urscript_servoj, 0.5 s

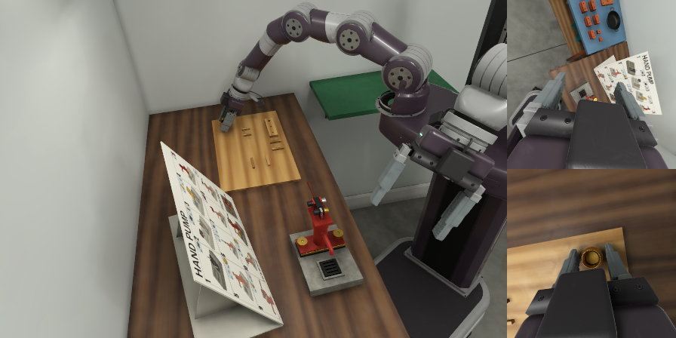R joints 72 63 13 65 -128 -25 93, 311 -724 31, 43 -25 -87, -50 -86 0, 51. L joints -9 2 9 104 0 30 41, 513 115 374, 56 -9 -82, 42 -83 38, 94. Torso joints 690. Base. Camera 909 292 815, -43 -62 -66, -77 63 -8
servoj([1.2595, 1.0925, 0.2224, 1.1404, -2.2337, -0.4374, 1.6208]) # right
rq_move(118) # right
servoj([-0.1558, 0.0404, 0.1531, 1.8145, 0.0068, 0.5284, 0.7162]) # left
rq_move(0) # left
set_torso([0.690])
set_base([0.000, 0.000, 0.0000])

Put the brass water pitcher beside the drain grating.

servoj([1.2601, 1.0957, 0.2257, 1.1374, -2.2257, -0.4337, 1.6131]) # right
rq_move(226) # right
servoj([-0.1560, 0.0404, 0.1532, 1.8145, 0.0057, 0.5283, 0.7174]) # left
set_base([0.000, 0.000, 0.0003])
